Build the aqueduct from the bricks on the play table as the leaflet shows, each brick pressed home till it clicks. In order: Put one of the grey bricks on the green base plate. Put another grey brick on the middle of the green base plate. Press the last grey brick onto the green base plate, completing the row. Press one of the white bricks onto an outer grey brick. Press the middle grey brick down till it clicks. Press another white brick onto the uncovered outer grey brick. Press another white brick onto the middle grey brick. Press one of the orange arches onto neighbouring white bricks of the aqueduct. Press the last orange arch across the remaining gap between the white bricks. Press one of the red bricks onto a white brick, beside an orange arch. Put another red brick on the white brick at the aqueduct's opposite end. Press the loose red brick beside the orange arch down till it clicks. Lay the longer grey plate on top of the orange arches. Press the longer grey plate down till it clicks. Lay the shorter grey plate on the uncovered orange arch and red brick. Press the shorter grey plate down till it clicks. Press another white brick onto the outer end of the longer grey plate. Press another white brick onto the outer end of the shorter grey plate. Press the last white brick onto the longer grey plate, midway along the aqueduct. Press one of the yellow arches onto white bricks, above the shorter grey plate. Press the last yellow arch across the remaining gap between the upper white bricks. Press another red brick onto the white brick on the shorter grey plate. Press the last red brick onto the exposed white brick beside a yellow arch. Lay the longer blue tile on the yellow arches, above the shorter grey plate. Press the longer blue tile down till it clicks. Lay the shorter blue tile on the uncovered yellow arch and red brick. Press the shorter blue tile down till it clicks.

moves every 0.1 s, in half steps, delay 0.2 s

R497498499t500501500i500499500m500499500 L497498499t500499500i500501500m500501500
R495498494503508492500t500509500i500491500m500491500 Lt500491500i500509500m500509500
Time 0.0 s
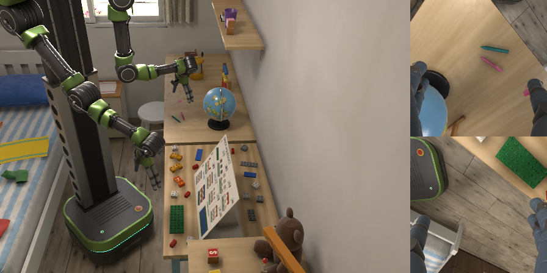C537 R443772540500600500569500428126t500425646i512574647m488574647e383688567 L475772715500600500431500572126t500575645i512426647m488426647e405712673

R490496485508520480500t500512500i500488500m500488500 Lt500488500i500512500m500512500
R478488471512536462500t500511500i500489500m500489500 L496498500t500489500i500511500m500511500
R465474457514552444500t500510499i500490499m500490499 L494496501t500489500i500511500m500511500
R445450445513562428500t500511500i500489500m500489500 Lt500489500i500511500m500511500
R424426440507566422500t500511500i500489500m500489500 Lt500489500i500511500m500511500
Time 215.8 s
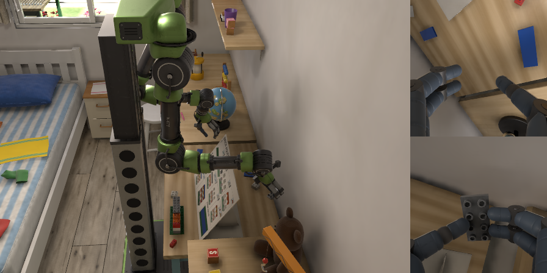C537 R578769515550586494541470414021t500481629i512519631m488519631e471720514 L515781631537593493422535552045t500532646i512470646m488470646e424708620

R505486493495502487500
hold
R500500500
hold
hold
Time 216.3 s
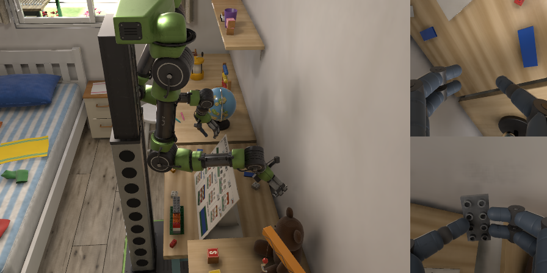C537 R582761511566574485528458414021t500481629i512519631m488519631e465719515 L515781631537593493422535552045t500532646i512470646m488470646e423708620

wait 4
R497496501 L498496499
R497482501e500482500 L498482499e500482500
R498466499e500464500 L498466499e500464500
R500454500e502452501 L500454500e502452501
R500460500e502456501 L500460500e502456501
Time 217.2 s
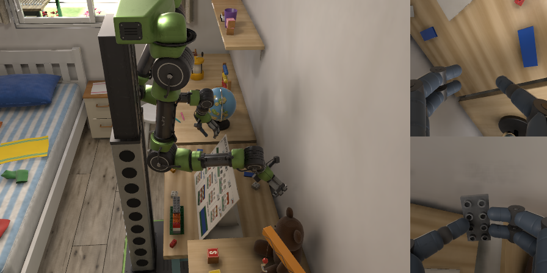C537 R582761511566573485528458414021t500481629i512519631m488519631e464719515 L515781631537593493422535552045t500532646i512470646m488470646e423707620

R500474500 L500474500
hold
hold
hold
hold
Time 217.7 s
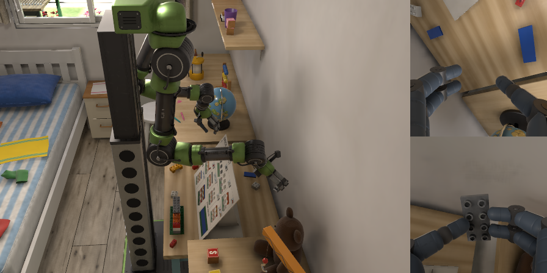C537 R582753511566573485528458414021t500481629i512519631m488519631e465711515 L515774631537593493422535552045t500532646i512470646m488470646e424700620

B496500500
B484499499
R496498500 B470499499
B462499498
B467499499
B481499499
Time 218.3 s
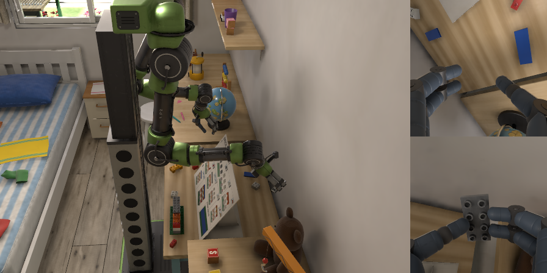C537 R578754510566574485528458414021t500481629i512519631m488519631e458711514 L511774630536593493422535552045t500532646i512470646m488470646e418700619

hold
hold
hold
hold
hold
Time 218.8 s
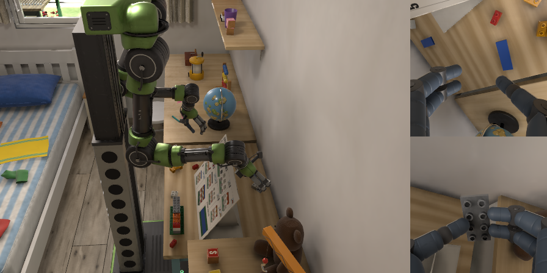C537 R564752508567573485527458414021t500481629i512519631m488519631e450711513 L498773629538592493423536552045t500532646i512470646m488470646e409701618

hold
hold
hold
hold
hold
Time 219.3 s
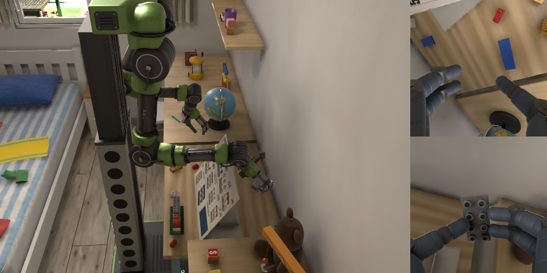C537 R566753508566573485527458414021t500481629i512519631m488519631e449711513 L500774629537592493422535552045t500532646i512470646m488470646e409700618

hold
hold
R474488508503496508500
R450478520506492516500
R423468532508486526500
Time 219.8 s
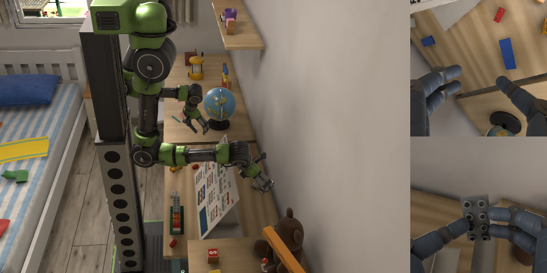C537 R567754508566574485527458414021t500481629i512519631m488519631e450711513 L501774629537593493422535552045t500532646i512470646m488470646e409700618

R408466541509482530500
R405472542507480529500
R411480540507480525500
R420490533504482521500
R428496530504482517500
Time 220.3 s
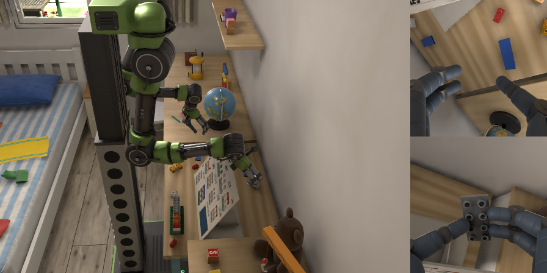C537 R553748515555583494541467415021t500481629i512519631m488519631e445711513 L501774629537593493422535552045t500532646i512470646m488470646e409700618

R432506527502482516500
R431516524500480515500t500505497i500497499m500497499
R429526522500480515500
R428534519500478515500
R432540516501480513500
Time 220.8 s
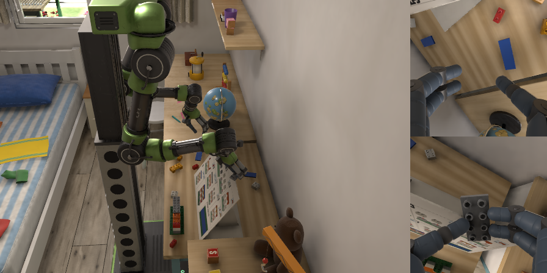C537 R537748521544590502555475421021t500481629i512519631m488519631e438709513 L501774629537593493422535552045t500532646i512470646m488470646e409700618

R435544515499480513500
R436552511499478513500
R432560510499476513500
R427570507498472514500
R419578506496468514500
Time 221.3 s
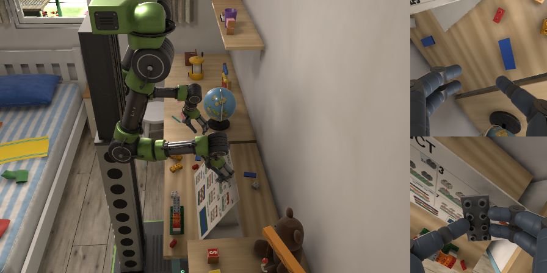C537 R523757525535593508569480430021t500481629i512519631m488519631e430706513 L500774629537593493422535552045t500532646i512470646m488470646e409700618

R411588503495462515500
R404598495495458517500
R397604486491450520500
R389604474489444521500
R387598455484440521500
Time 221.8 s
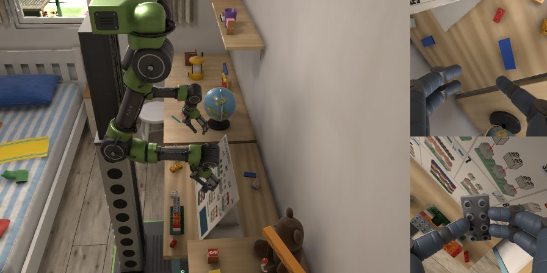C537 R506773526523597512585487449021t500481629i512519631m488519631e424704512 L500774629537593493422535552045t500532646i512470646m488470646e409700618

R388588438481438522500
R400576428480442522500
R417566429481450518500
R445558446485464513500
R466550463490478509500
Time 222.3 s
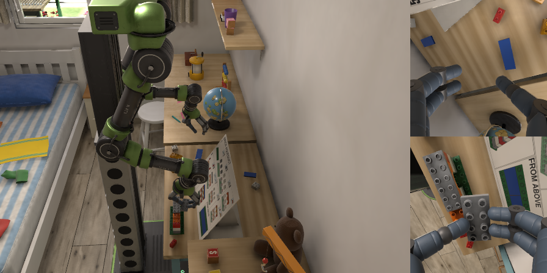C537 R484793517504600507599497488021t500481629i512519631m488519631e420702512 L500774629537593493422535552045t500532646i512470646m488470646e409700618

R485534480494488504500
hold
hold
hold
hold
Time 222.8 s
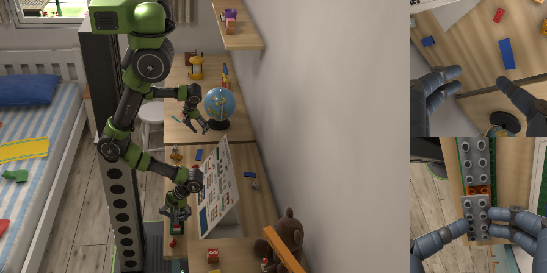C537 R476802509497600501600503505021t500481629i512519631m488519631e421702514 L500774629537593493422535552045t500532646i512470646m488470646e409700618

hold
R502500501
hold
R503500499
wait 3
R503504508501502498500
R504508515
R504510515
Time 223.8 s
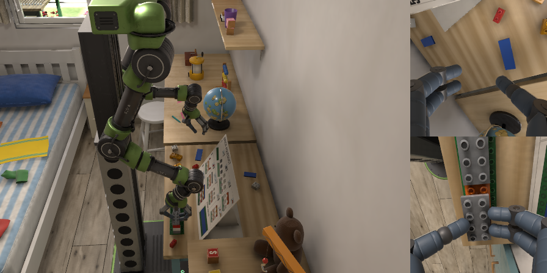C537 R476802509497600500600503505021t500481629i512519631m488519631e422703514 L500774629537593493422535552045t500532646i512470646m488470646e409700618

R502508510
R499506506
R500502504
hold
R501500503t500504499m500496498
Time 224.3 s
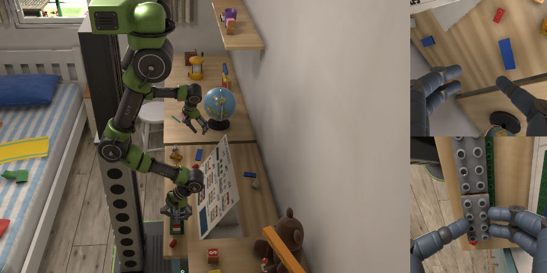C537 R476804511498600501600502505021t500481629i512519631m488519631e422703511 L500774629537593493422535552045t500532646i512470646m488470646e409700618

R500502500
R500504500
R500508500
R500508500
hold
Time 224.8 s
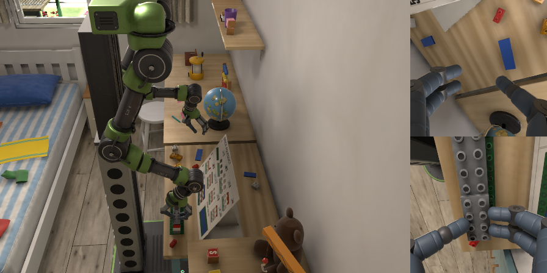C537 R476804511498600501600502505021t500481629i512519631m488519631e423703511 L500774629537593493422535552045t500532646i512470646m488470646e409700618

R500506500
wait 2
R500504500t500509495i500494497m500493497
R502500501
Rt500503498i500498499m500498499
Rt500499500i500501500m500501500
Rt500498500i500502500m500502500
Rt500496500i500504500m500504500
Rt500495500i500505500m500505500
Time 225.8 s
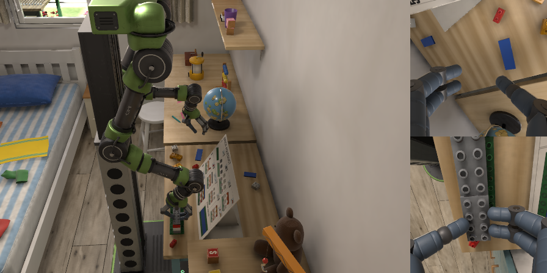C537 R477805511498600501600502505021t500481629i512519630m488519630e423703510 L500774629537593493422535552045t500532646i512470646m488470646e409700618

Rt500494500i500506500m500506500
Ri500504500m500504500
hold
hold
R500498500
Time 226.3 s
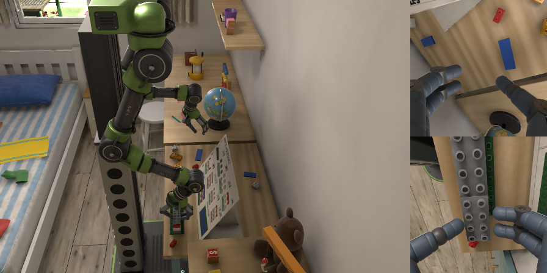C537 R477805511498600501600502505033t500475629i512525631m488525630e423703510 L500774629537593493422535552045t500532646i512470646m488470646e409700618

R500492500
R498484499t500504500i500496500m500496500
R497482501499500497500t500511500i500488500m500488500
R496486500498500495500t500511500i500488500m500488500
Rt500511500i500489500m500489500
Rt500504498i500497498m500497498
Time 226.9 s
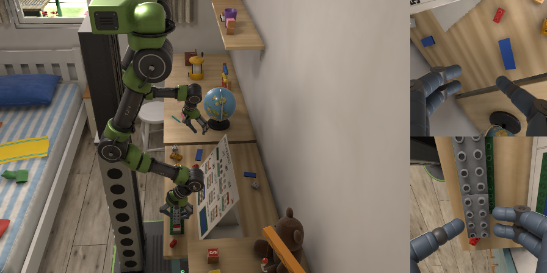C537 R477803511498600501600502505028t500477629i512522631m488522631e422703510 L500774629537593493422535552045t500532646i512470646m488470646e409700618

R500498500t500502500i500497500m500497500
Rt500503499i500497499m500497499
R502502501t500509495i500493497m500493497
R500504500t500501500i500499500m500499500
R500508500t500503499i500497499m500497499
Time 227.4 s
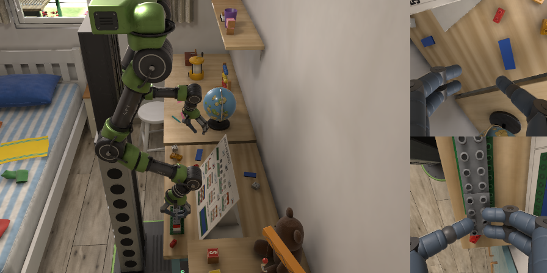C537 R476802511500600500600500505009t500486628i512512630m488512630e420702510 L500774629537593493422535552045t500532646i512470646m488470646e409700618

R500512500t500497504i500502502m500502502
R500518500
R500520500
R500524500t500498502
R500528500t500497502i500501501m500501501
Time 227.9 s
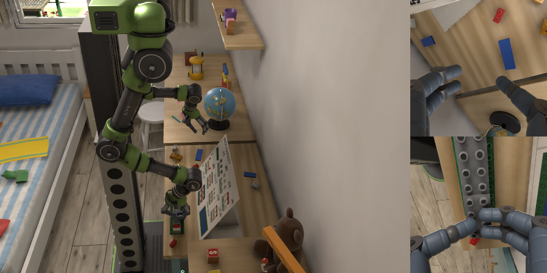C537 R476803511500600500600500505003t500490628i512510630m488510630e421702510 L500774629537593493422535552045t500532646i512470646m488470646e409700618

R501530498t500497503i500502502
R501528498t500496504m500502502
R500528500t500495504i500502502
Rt500498502i500500501m500500501
Rt500501502i500499501m500499501
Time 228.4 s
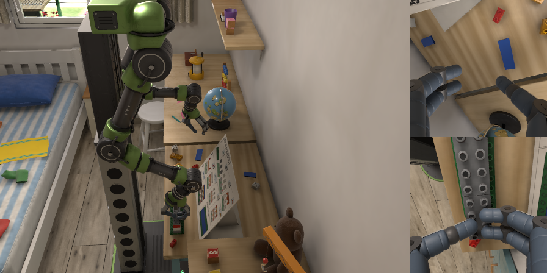C537 R476805511500600500600500505003t500490626i512510628m488510628e422702510 L500774629537592493422535552045t500532646i512470646m488470646e409700618

Rt500504500i500497500m500497500
Rt500505499i500495500m500495500
Rt500502500i500498502m500498502
R492506499t500500502i500500504m500500504
R490484498t500498503i500502505m500502505
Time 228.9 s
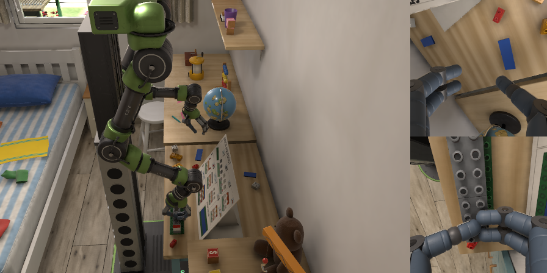C537 R477806511501600500600499505000t500494624i512506624m488506624e422703510 L500774629537593493422535552045t500532646i512470646m488470646e409700618

R491460500501502503500
R498440504502506501500t500498502i500503503m500503503
R518432519503524499500t500495504i500505503m500505503
R541436540507552499500t500495503i500504502
R567438557510578498500
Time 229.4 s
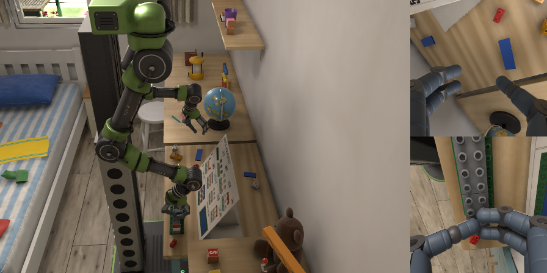C537 R476801511500600500600500504000t500493627i512507628m488507628e420702510 L500774629537593493422535552045t500532646i512470646m488470646e409700618

R586432568513592495500
R596422564514590493500
R601410553515580491500
R601400538513568490500
R603394525512558488500
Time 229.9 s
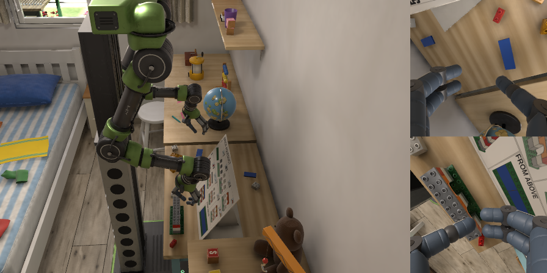C537 R489787522504600505590498456006t500488629i512511630m488511631e421702511 L500774629537593493422535552045t500532646i512470646m488470646e409700618

R600390515512552488500
R598390510510548487500
R595392507507548488500
R592398503507546488500
R590398500506548485500
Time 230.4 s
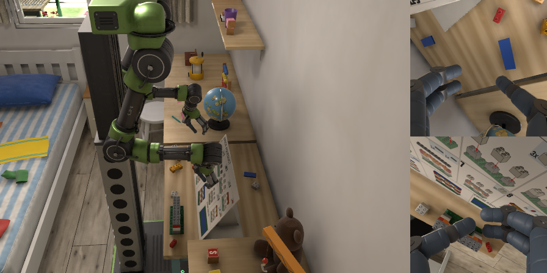C537 R510766528515598509563497422006t500488629i512511630m488511631e427705513 L500774629537593493422535552045t500532646i512470646m488470646e409700618

R591396496505550483500
R587398495504550480500
R580406496505548478500
R565422496504540480500
R552438496502532481500
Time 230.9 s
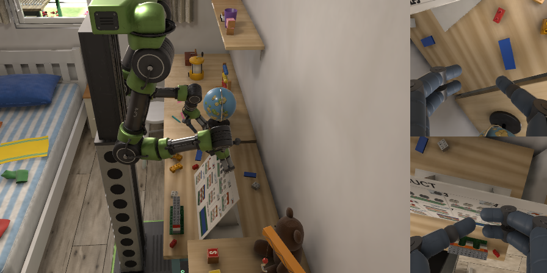C537 R528746528526596506536496407006t500488629i512511630m488511631e436708513 L501774629537593493422535552045t500532646i512470646m488470646e409700618

R534458497499522487500
R519476497500512491500
hold
hold
R500500500
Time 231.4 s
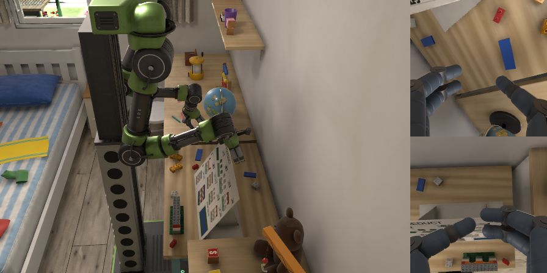C537 R540732527539592499511495401006t500488629i512511630m488511631e439709512 L501774629537593493422535552045t500532646i512470646m488470646e409700618

hold
B501500500
B509500500
B523500500
B535500501
B537500501
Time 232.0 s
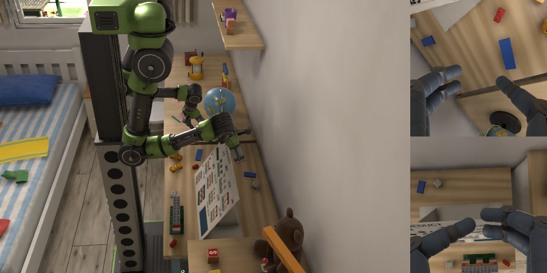C537 R541732527540592499510495401006t500488629i512511630m488511631e440709512 L501774629537593493422535552045t500532646i512470646m488470646e410700618

B528499501
B514499500
hold
hold
hold
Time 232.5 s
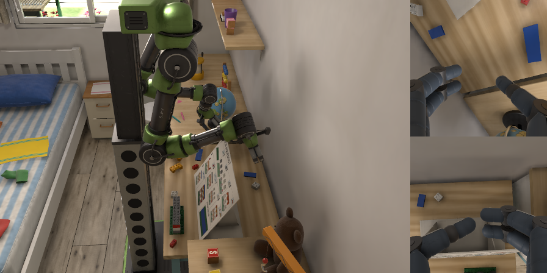C537 R560733528539592499510495401006t500488629i512511630m488511631e455709513 L519775630536593493422534552045t500532646i512470646m488470646e425700619

hold
hold
hold
hold
hold
